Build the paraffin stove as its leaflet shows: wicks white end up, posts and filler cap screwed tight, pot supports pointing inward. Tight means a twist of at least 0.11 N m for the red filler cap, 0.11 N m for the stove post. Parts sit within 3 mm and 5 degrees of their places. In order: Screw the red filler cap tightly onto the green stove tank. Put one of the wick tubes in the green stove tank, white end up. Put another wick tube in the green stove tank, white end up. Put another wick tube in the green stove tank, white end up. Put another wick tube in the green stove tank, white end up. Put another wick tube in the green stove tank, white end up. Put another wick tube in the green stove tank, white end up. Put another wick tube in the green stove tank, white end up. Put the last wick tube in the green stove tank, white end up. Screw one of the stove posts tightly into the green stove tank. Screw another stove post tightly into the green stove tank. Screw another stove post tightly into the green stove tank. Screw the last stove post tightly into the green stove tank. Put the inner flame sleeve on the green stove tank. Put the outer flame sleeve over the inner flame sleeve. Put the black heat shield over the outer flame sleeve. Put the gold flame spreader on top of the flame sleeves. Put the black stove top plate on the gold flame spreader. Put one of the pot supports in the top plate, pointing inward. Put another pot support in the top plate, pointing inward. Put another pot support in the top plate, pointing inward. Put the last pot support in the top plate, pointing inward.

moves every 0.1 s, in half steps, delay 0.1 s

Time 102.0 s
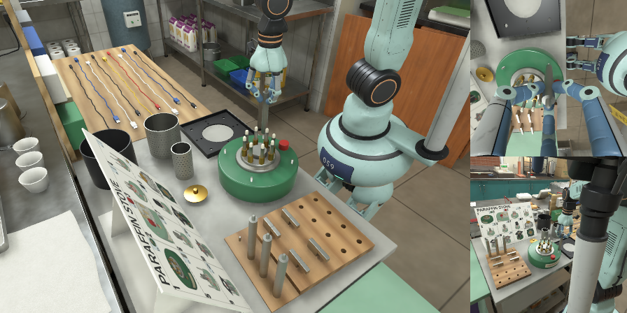C540 R522603437500600500600500498012t500485645i513507644m489507644e600509457

hold
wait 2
R498500502
hold
R498504500
R500508500
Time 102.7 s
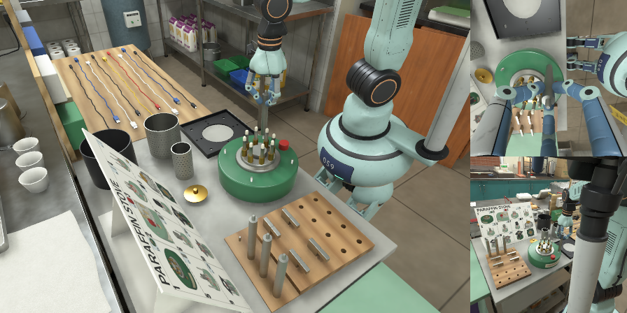C540 R521604438500600500600500497012t500485645i512507644m489507644e600509457

R500508500
R500508500
R500508500
R500508500
R500510500
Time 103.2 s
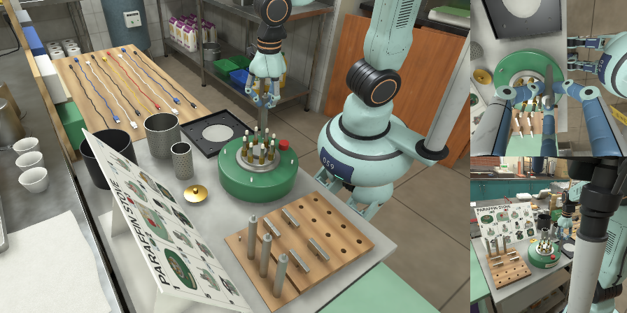C540 R521606438500600500600500497012t500485645i512507644m489507644e599509457

R500510500
R500500500i486490491m514490491
hold
R498500500
hold
